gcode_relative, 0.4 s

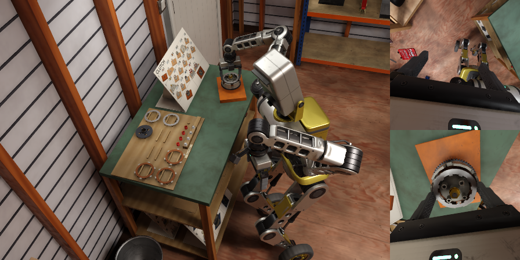R 83 -599 108, 0 0 -100, -99 17 0, 91. L 283 287 466, 0 0 -100, 0 -100 0, 110. Base. Camera 573 967 1527, -10 -66 -75, -96 26 -10

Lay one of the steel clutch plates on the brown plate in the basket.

T1 G91 G1 X-0.4 Y-0.7 Z-1.2 A0.0 B0.0 C0.5 S109.6
